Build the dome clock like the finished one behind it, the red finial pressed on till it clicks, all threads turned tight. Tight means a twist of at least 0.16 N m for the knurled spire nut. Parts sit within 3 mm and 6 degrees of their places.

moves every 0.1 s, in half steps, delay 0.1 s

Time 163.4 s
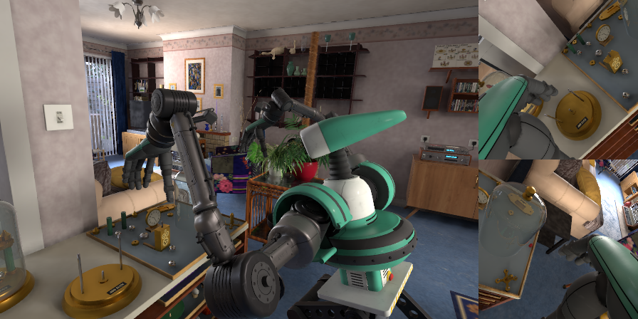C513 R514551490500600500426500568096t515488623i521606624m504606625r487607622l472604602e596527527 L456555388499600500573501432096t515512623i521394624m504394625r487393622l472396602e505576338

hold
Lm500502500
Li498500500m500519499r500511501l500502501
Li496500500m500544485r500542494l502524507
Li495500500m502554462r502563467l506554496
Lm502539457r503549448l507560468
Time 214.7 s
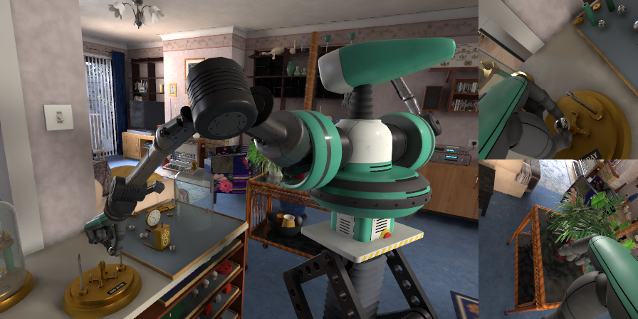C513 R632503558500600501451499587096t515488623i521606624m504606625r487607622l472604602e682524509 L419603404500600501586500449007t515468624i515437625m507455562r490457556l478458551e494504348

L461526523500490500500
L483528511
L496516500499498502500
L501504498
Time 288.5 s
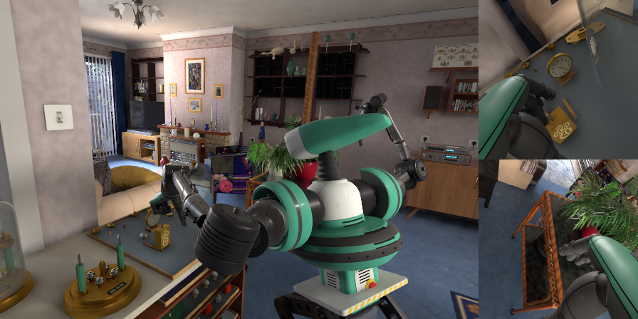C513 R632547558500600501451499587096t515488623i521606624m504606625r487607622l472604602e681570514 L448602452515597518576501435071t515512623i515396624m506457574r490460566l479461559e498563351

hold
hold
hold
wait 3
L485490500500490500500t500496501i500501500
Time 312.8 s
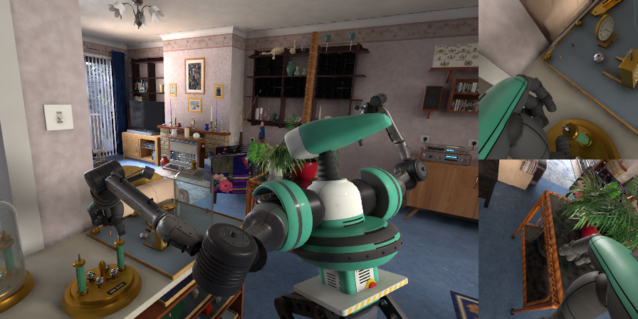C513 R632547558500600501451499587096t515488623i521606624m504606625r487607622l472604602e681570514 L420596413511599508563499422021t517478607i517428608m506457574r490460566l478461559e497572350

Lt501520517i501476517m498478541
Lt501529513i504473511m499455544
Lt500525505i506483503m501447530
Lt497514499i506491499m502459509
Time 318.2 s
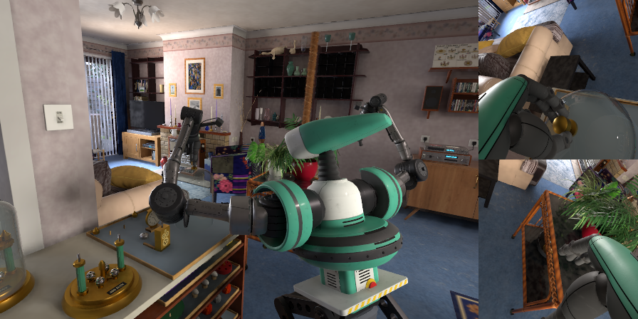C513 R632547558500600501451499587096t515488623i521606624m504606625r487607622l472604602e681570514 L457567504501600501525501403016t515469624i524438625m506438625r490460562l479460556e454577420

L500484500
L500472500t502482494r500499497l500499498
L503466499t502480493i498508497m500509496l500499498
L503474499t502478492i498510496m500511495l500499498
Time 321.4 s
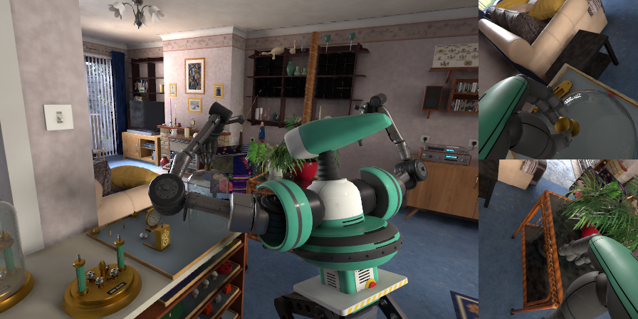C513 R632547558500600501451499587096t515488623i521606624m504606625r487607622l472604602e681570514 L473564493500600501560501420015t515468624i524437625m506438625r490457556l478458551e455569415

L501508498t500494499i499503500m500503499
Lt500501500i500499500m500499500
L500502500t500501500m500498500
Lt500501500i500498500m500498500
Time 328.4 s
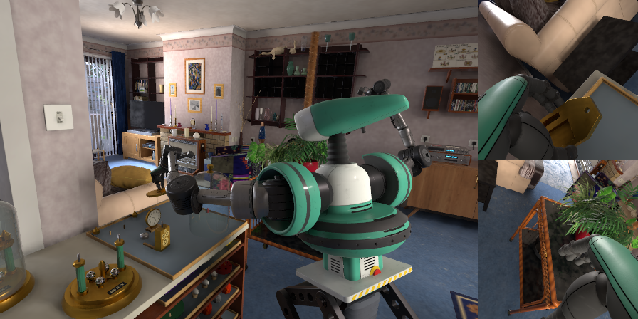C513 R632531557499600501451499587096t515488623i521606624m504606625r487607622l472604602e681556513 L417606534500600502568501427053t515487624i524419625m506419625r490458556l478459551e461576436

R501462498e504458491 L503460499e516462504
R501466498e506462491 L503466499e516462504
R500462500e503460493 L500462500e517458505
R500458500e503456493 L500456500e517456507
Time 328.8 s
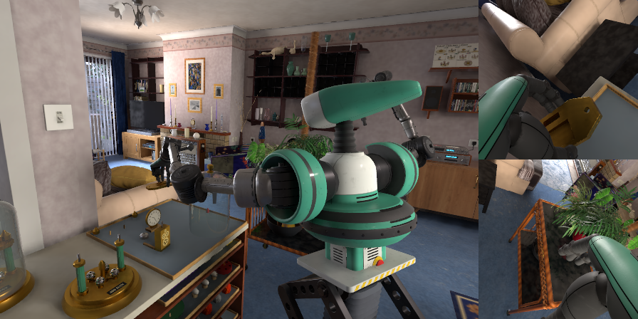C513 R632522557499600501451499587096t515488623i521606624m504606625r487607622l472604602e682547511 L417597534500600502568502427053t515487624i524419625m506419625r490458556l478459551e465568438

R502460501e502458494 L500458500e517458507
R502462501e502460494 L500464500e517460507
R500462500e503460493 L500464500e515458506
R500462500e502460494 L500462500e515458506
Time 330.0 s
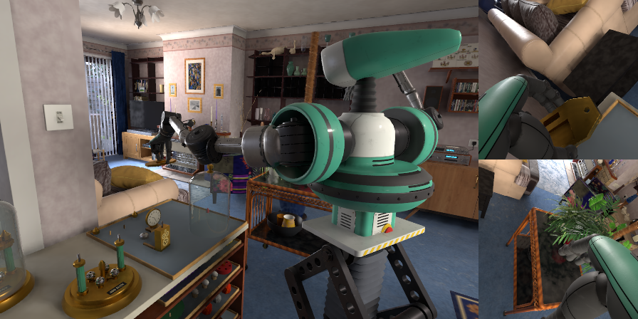C513 R632495557499600501451499587096t515488623i521606624m504606625r487607622l472604602e682519508 L417571534500600502568502427053t515487624i524419625m506419625r490458556l478459551e476538443

R500456500e499456497 L500456500e517446511
R500456500e498456499 L500458500e517446511
R500462500e501458496 L502462501498500499500e517446511
R499470502498500499500e502464494 L501470498e515456510
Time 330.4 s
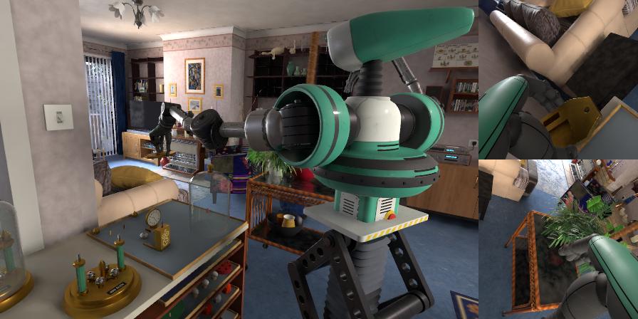C513 R632486558499600501451499587096t515488623i521606624m504606625r487607622l472604602e682509508 L417562534500600502568501427053t515487624i524419625m506419625r490458556l478459551e479527445

R500480500e503474497 L500478500e513468510
R500488500e500488500 L500488500e509480506
R500496500 Le504496501
hold
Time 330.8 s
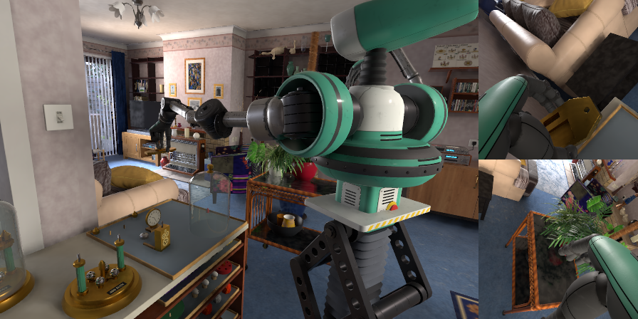C513 R632483558500600500451500587096t515488623i521606624m504606625r487607622l472604602e682503507 L417559534500600501568501427053t515487624i524419625m506419625r490458556l478459551e482519447

L500498500
hold
hold
B500501500
B498504500
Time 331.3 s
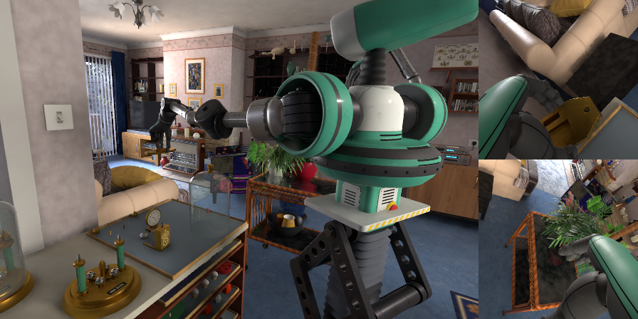C513 R631483558500600500451500587096t515488623i521606624m504606625r487607622l472604602e682503507 L417559535500600501568501427053t515487624i524419625m506419625r490458556l478459551e482519447

B494510500
B491516500
B488522500
B485527499
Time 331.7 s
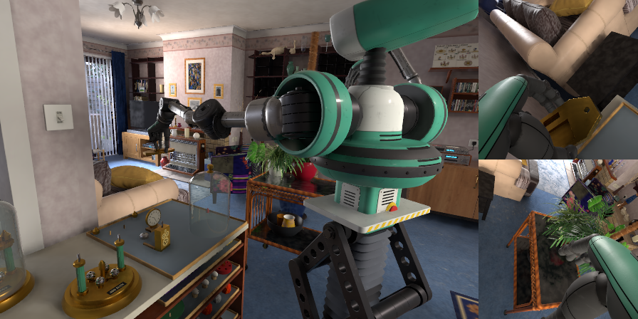C513 R630483556499600500451500587096t515488623i521606624m504606625r487607622l472604602e680503503 L415559532500600501568501427053t515487624i524419625m506419625r490458556l478459551e480519444

B482531499
B480535499
B478539500
B477542499
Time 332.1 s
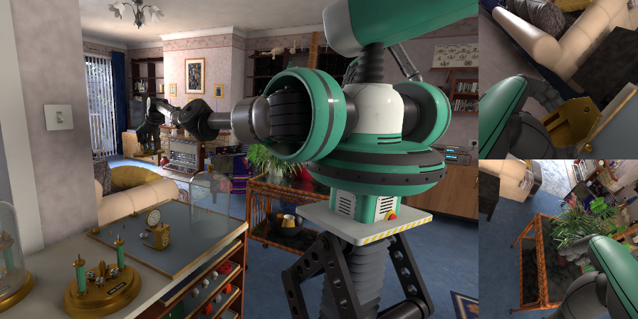C513 R622483541500600500451500587096t515488623i521606624m504606625r487607622l472604602e672503490 L407559518500600501568501427053t515487624i524419625m506419625r490458556l478459551e472519431

B476544499
B475545499
B474546500
B474546500
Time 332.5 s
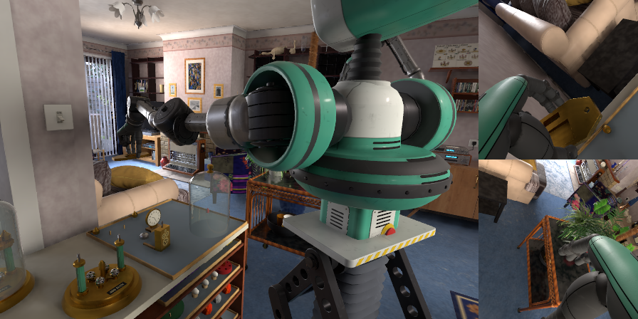C513 R610483522500600500451500587096t515488623i521606624m504606625r487607622l472604602e661503471 L396559500500600501568501426053t515487624i524419625m506419625r490458556l478459551e461519412

B475545499
B476543499
B477541499
B479538500
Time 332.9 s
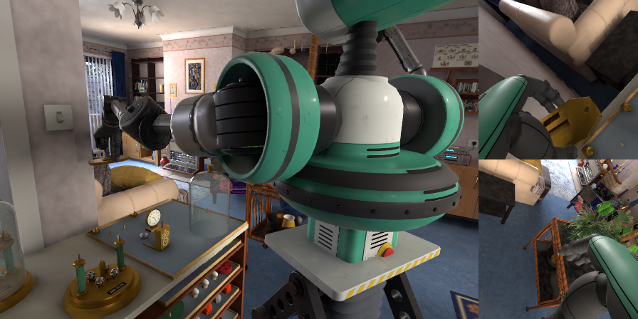C513 R599482503500600500452499588096t515488623i521606624m504606625r487607622l472604602e649503452 L384559481500600501568501426053t515487624i524419625m506419625r490458556l478459551e449519393

B481534500
R503500503 B483530500
B486525499
B489519499
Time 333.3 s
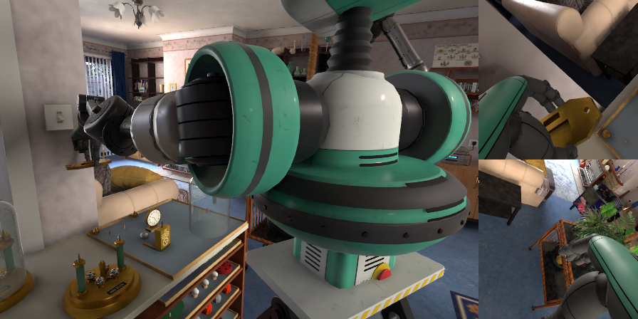C513 R590482488500600501452499588096t515488623i521606624m504606625r487607622l472604602e640503437 L375559466500600501568501426053t515487624i524419625m506419625r490458556l478459551e440519378

B492514500
B495508500
hold
hold
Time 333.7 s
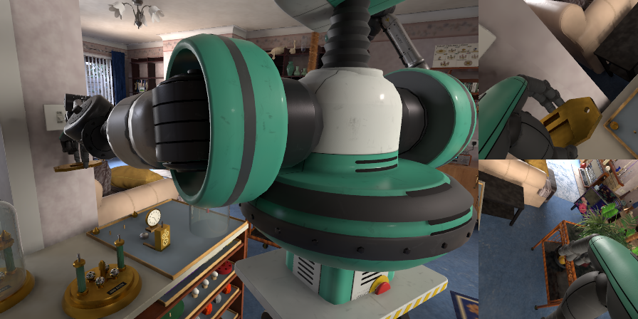C513 R586482481500600501452499588096t515488623i521606624m504606625r487607622l472604602e636503431 L371559459500600501567501426053t515487624i524419625m506419625r490458556l478459551e436519372

L507494498500508500500
L508490490500518500500
L511496478500526500500
L515502472500532500500
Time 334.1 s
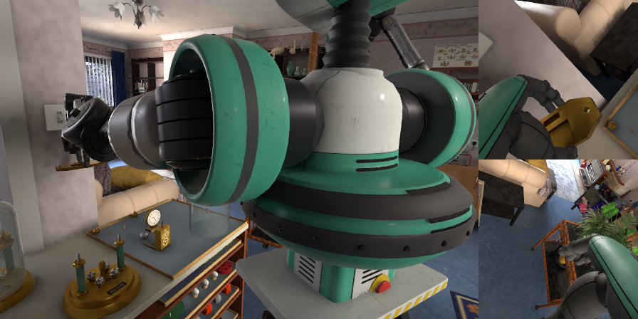C513 R587483482499600500452500588096t515488623i521606624m504606625r487607622l472604602e637503431 L373558459500600501563501422053t515487624i524419625m506419625r490458556l478459551e434521370

L519510469498536499500
L522512472498538499500
L523516475500538500500
L521518474500538500500
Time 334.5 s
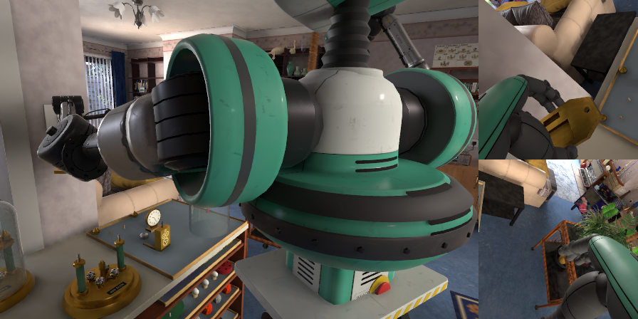C513 R586482481500600500452499588096t515488623i521606624m504606625r487607622l472604602e637503430 L376560454500600500544500410053t515487624i524419625m506419625r490458556l478459551e430529362

L518518471500538500500
L518518471500538500500
L518518471498538499500
L519518473498538499500
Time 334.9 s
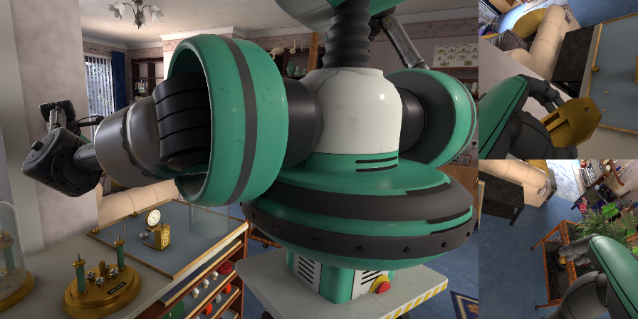C513 R587482482500600500452500588096t515488623i521606624m504606625r487607622l472604602e637503431 L381564447499600500513501401053t515487624i524419625m506419625r490458556l478459551e428534355

L519518473500536500500
L519518473500536500500
L519518473500538500500
L519516473500538500500
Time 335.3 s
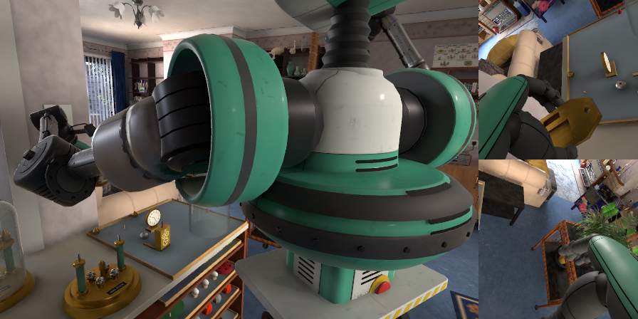C513 R587483482500600500452500588096t515488623i521606624m504606625r487607622l472604602e637503431 L385569441498600500484500401053t515487624i524419625m506419625r490458556l478459551e427536352

L517516472498538499500
L518518471498538499500
L520518471500538500500
L520516471499538502500
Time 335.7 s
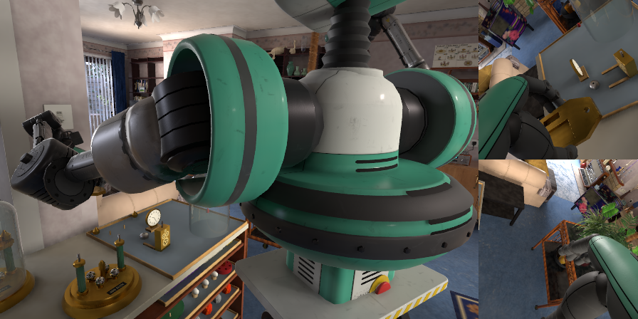C513 R587482482500600500452499588096t515488623i521606624m504606625r487607622l472604602e637503431 L389573436498600500457499410053t515487624i524419625m506419625r490458556l478459551e427537351

L520514471500538500500
L520516471500538500500
L518516471500538500500
L518516471500538500500
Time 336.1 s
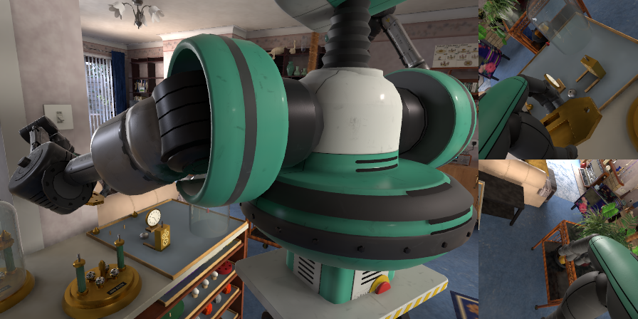C513 R587482482500600500452499588096t515488623i521606624m504606625r487607622l472604602e637503431 L393577429497600502433499426053t515487624i524419625m506419625r490458556l478459551e427539349

L519514469500536500500
L519512469500536500500
L519512469500538500500
L519512469497538501500
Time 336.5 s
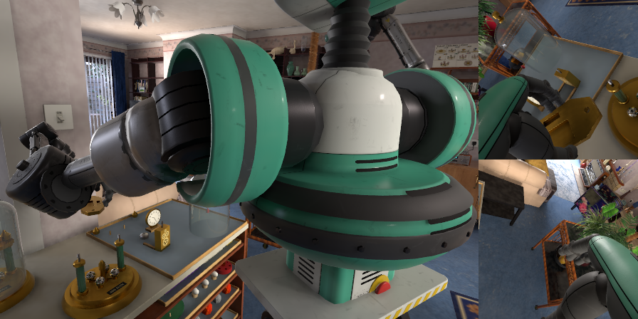C513 R587482482500600500452500588096t515488623i521606624m504606625r487607622l472604602e637503431 L397580423497600503415499448053t515487624i524419625m506419625r490458556l478459551e427540348

L519512469499538502500
L519512469500538500500e496502488
L519512469501538498500
L519510469500536500500
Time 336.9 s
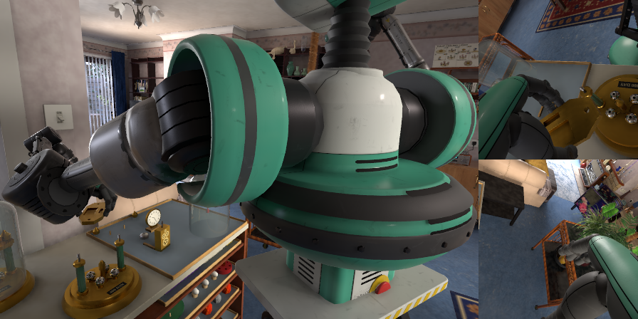C513 R587483482500600500452500588096t515488623i521606624m504606625r487607622l472604602e636503431 L401584416496600503403497475053t515487624i524419625m506419625r490458556l478459551e427541346

L519510467500536500500e494498483
L519508467500538500500e489488479
L519508469500538500500e486484480
L517510468500538500500e485484479
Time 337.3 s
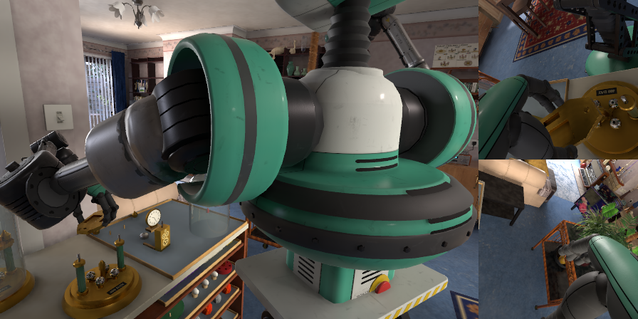C513 R587482482500600500452499588096t515488623i521606624m504606625r487607622l472604602e637503430 L406586409497600505400497503053t515487624i524419625m506419625r490458556l478459551e426540342

L517510468500538500500e485482477
L517510468501536498500e486480480
L515508472501534498500e491484484
L514508475500530500500e494490487
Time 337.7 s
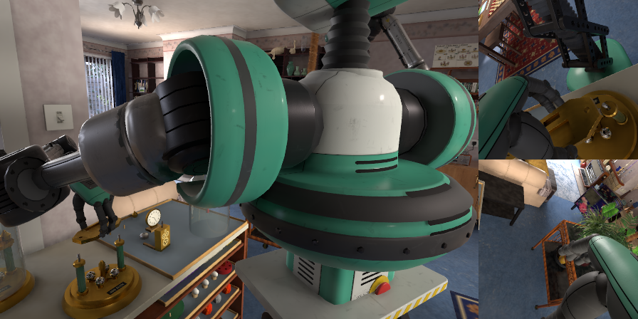C513 R586482482500600500452500588096t515488623i521606624m504606625r487607622l472604602e636503431 L410589402498600506405497531053t515487624i524419625m506419625r490458556l478459551e423537337

L511508483500522500500
L506506490500512500500
L501502496500506500500
L501500498
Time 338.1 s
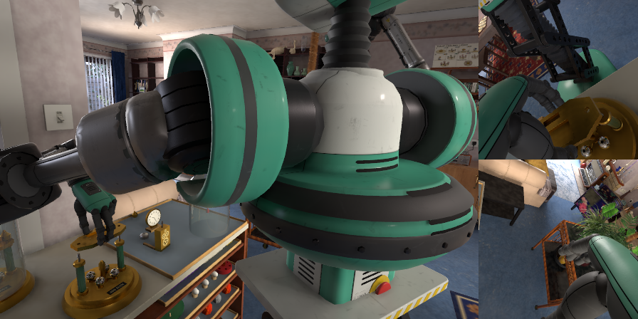C513 R587482482500600500452499588096t515488623i521606624m504606625r487607622l472604602e636503431 L412591399499600506412496547053t515487624i524419625m506419625r490458556l478459551e422535335

hold
L500498500
L500498500499500497500
L498504499500500496500
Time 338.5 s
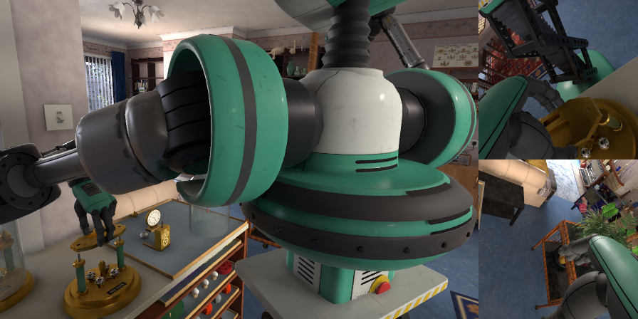C513 R587482482500600500452499588096t515488623i521606624m504606625r487607622l472604602e636503431 L412591398499600506412496548053t515487624i524419625m506419625r490458556l478459551e422536335

L499508497498500495500
L499510497498500495500
L498510499
L500508500
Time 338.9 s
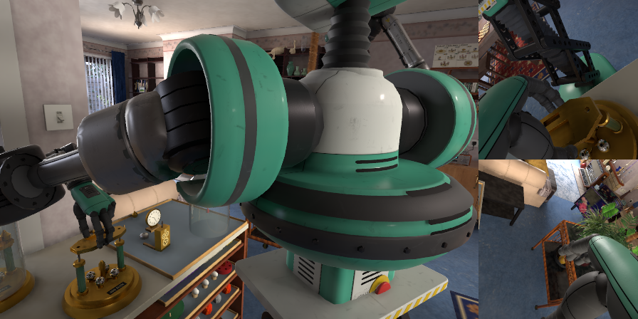C513 R587482482500600500452499588096t515488623i521606624m504606625r487607622l472604602e636503431 L412593398503600505412500548053t515487624i524419625m506419625r490458556l478459551e422536336

L500508500
L500508500
L501506498
L501502498
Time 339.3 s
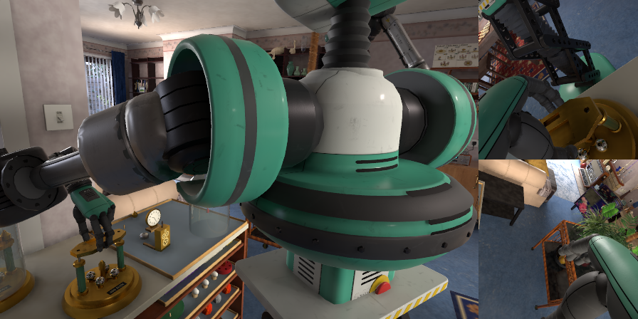C513 R587482482500600500452499588096t515488623i521606624m504606625r487607622l472604602e636503431 L412595398503600505412501548053t515487624i524419625m506419625r490458556l478459551e423537337

hold
hold
L500508500
L500516500
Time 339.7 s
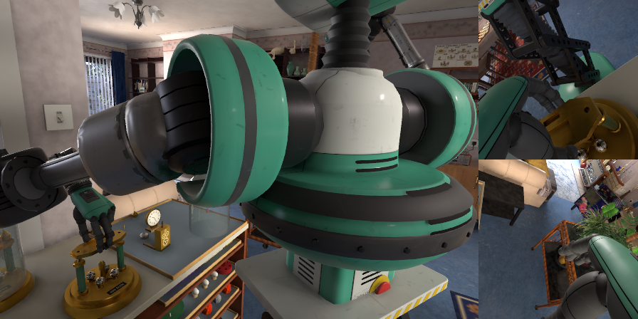C513 R587482482500600500452499588096t515488623i521606624m504606625r487607622l472604602e636503431 L412596398503600505412500548053t515487624i524419625m506419625r490458556l478459551e423537337

L500516500
L500512500t500485498i500507500m499508499
L500508500t500495500i500502500m500503500
Lt500501500i500499500m500499500
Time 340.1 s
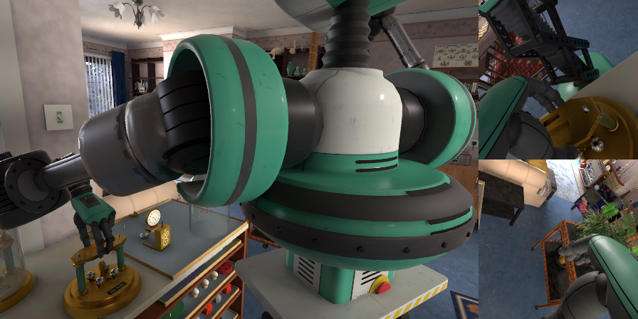C513 R587482482500600500452499588096t515488623i521606624m504606625r487607622l472604602e636503431 L412599398503600504412501548053t515487624i524419625m506418626r490458556l478459551e424538338

Lt500501500i500499500
Lt500502500i500498500m500498500
L500500500t500502500i500498500m500498500
Lt500505500i500495500m500495500r500501502l500501501
Li500496500m500496500r500503503
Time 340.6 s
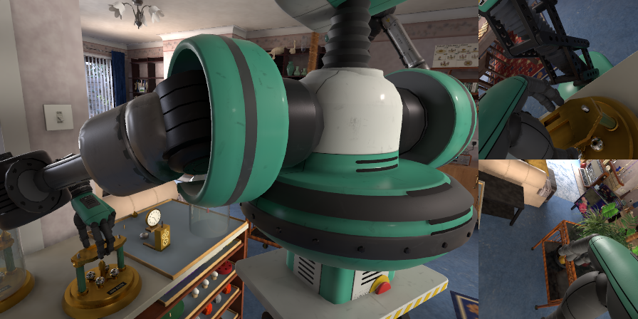C513 R587482482500600500452499588096t515488623i521606624m504606625r487607622l472604602e636503431 L412599398503600505412500548060t515490624i524416625m506416626r490458556l478459551e424539338

Lr500501506l500501504
L501490498t500501500r500501504
L501472498r500500503l501501506
L504458501500494500500r500500502
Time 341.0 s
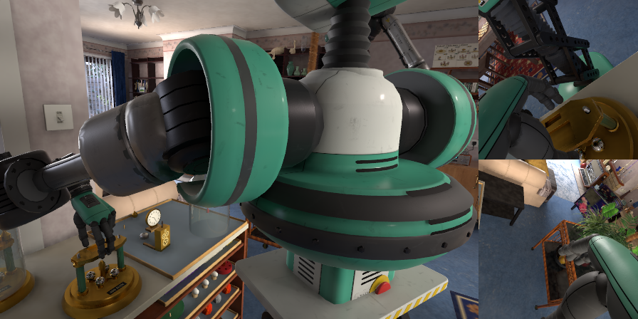C513 R587482482500600500452499588096t515488623i521606624m504606625r487607622l472604602e636503431 L412598398503600505412500548067t515494624i524412625m506412626r490460561l478460555e423538337

L507452503500484500500r500500502l501501504
L516452504500476500500r500500502l500500502
L526458506498468499500r500500502
L531462508498464499500r500500502
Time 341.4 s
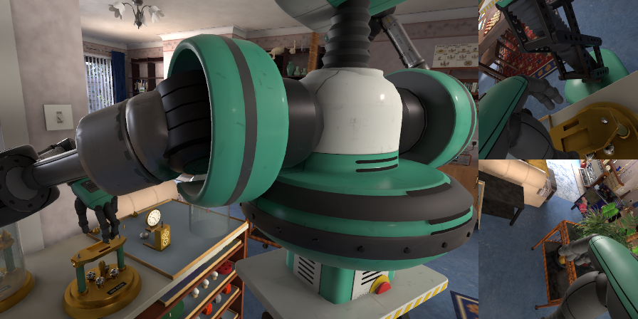C513 R587482482500600500452499588096t515488623i521606624m504606625r487607622l472604602e636503431 L415588399502600505407500536067t515494624i524412625m506412626r490460564l479461559e422536334

L533464509500462500500
L536466508500462500500e493486463
L538466508500464500500e492484465
L537466510501464498500e494484466
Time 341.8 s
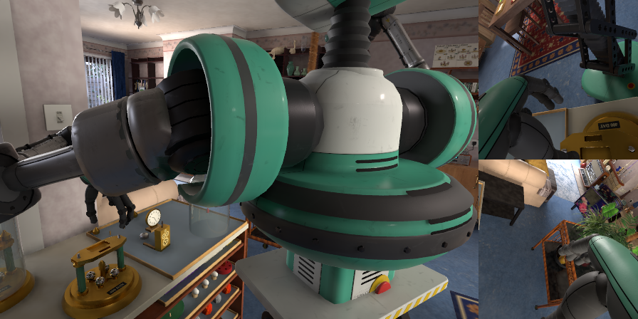C513 R587482482500600500452499588096t515488623i521606624m504606625r487607622l472604602e637503430 L422580401500600504400500508067t515494624i524412625m506412626r490460566l478461560e421534326

L534468511499462497500
L532466512500462500500
L532466512500462500500
L534464513501462498500
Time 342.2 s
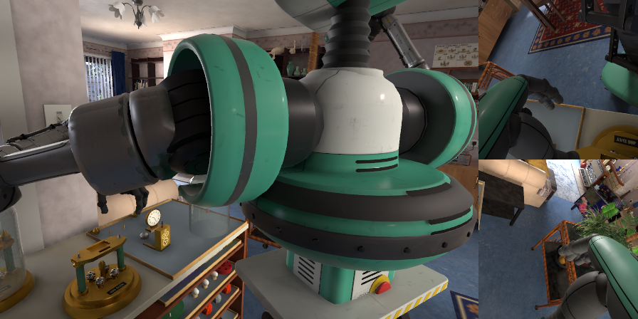C513 R587482482500600500452499588096t515488623i521606624m504606625r487607622l472604602e636503431 L430573403499600504402500480067t515494624i524412625m506412626r490460566l478461560e420531320

L531464514501464498500
L530462516500464500500
L529460518498462499500
L527460519498462499500
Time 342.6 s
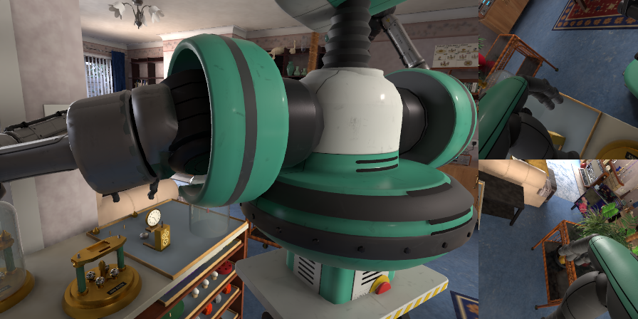C513 R587482482500600500452499588096t515488623i521606624m504606625r487607622l472604602e637503431 L436565407499600503412500453067t515494624i524412625m506412626r490460566l478461560e419528315

L524460520500462500500
L524458522500462500500
L525456523501464498500
L525454525501464498500
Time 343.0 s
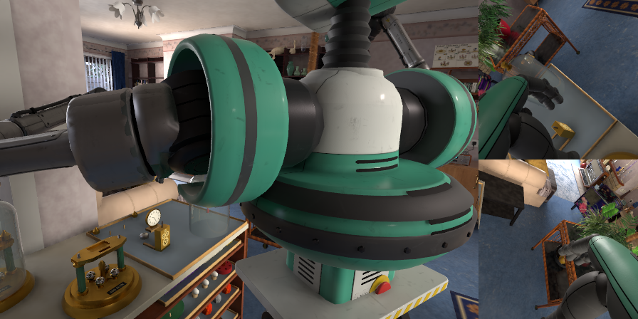C513 R587482482500600500452499588096t515488623i521606624m504606625r487607622l472604602e637503431 L442556411498600502428500430067t515494624i524412625m506412626r490460566l478461560e419525314

L520454525500462500500
L520452527500462500500
L520452527501462498500
L519450529501462498500
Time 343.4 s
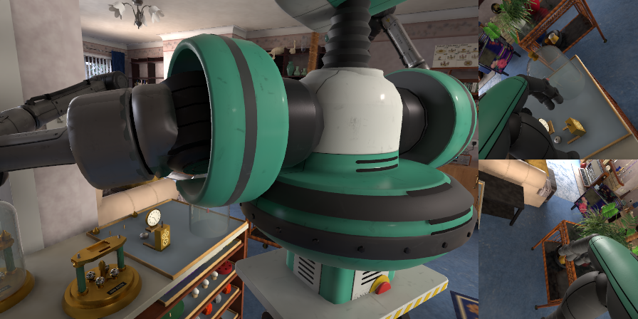C513 R587482482500600500452499588096t515488623i521606624m504606625r487607622l472604602e637503431 L447546417498600502451501413067t515494624i524412625m506412626r490460566l478461560e418524317

L516450530498462499500
L514448529498464499500
L514448531500464500500e501482552
L513446533500462500500e502478555
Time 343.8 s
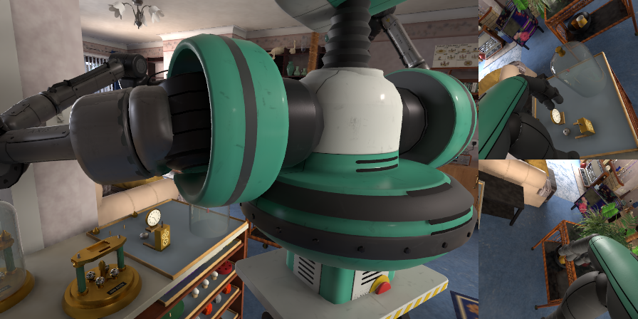C513 R587482482500600500452499588096t515488623i521606624m504606625r487607622l472604602e637503431 L450535423499600501477500403067t515494624i524412625m506412626r490460566l478461560e418523327

L511446532500462500500
L510446534501462498500
L510446536501462498500
L508446535500464500500
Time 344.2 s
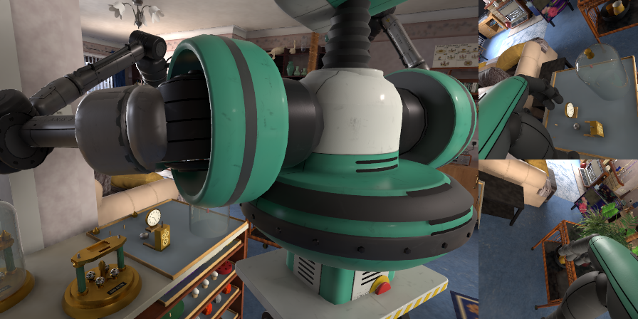C513 R587482482500600500452499588096t515488623i521606624m504606625r487607622l472604602e636503431 L452523431500600501505501400067t515494624i524412625m506412626r490460566l478461560e419518339

L507448533500464500500
L505454530500466500500
L505462526500472500500
L504474517500482500500
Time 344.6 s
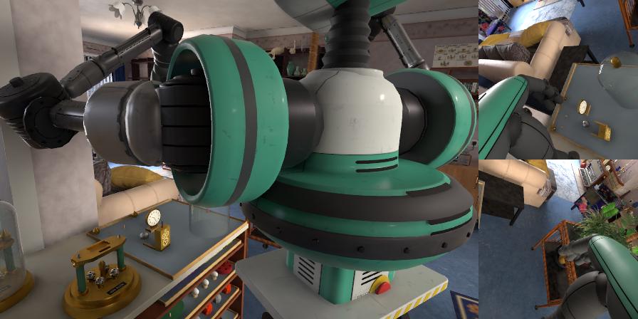C513 R587482482500600500452499588096t515488623i521606624m504606625r487607622l472604602e636503431 L453512438500600500531500405067t515494624i524412625m506412626r490460566l479461560e423511352

hold
L500496500
hold
hold
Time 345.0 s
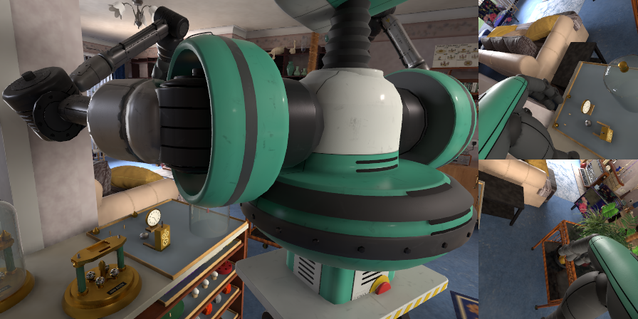C513 R587482482500600500452499588096t515488623i521606624m504606625r487607622l472604602e636503431 L454510439500600500536500407067t515494624i524412625m506412626r490460566l479461560e424509356

hold
hold
L500502500
hold
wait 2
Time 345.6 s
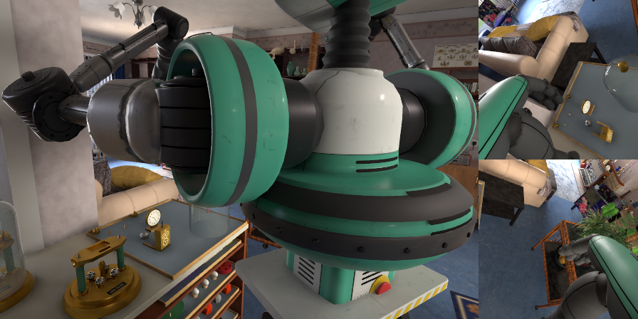C513 R587482482500600500452499588096t515488623i521606624m504606625r487607622l472604602e636503431 L454510439500600500536500407067t515494624i524412625m506412626r490460566l478461560e424509356

B501497500
B506488500
B514475501
B520463501
B525454501
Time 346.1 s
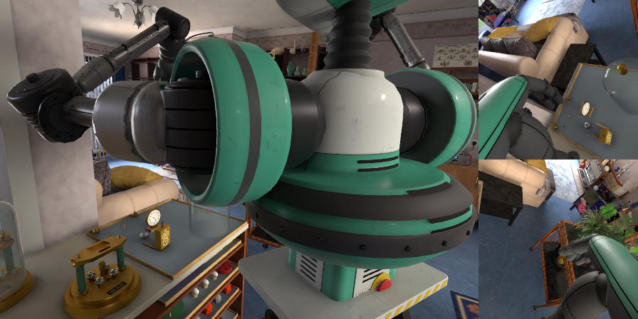C513 R588481484500600501452499588096t515488623i521606624m504606625r487607622l472604602e640503436 L455510442501600501536501407067t515494624i524412625m506412626r490460566l478461560e428509360

L511502517 B527449501
B527449502
B525454502
B521462501
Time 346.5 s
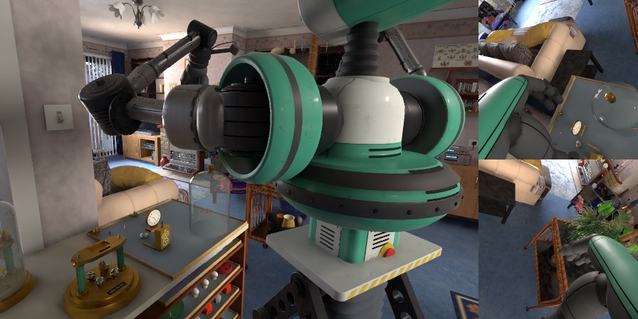C513 R603483508499600500451500587096t515488623i521606624m504606625r487607622l472604602e652503456 L470510465500600500536500407067t515494624i524412625m506412626r490460566l479461560e441509380

B515472501
B508485501
hold
hold
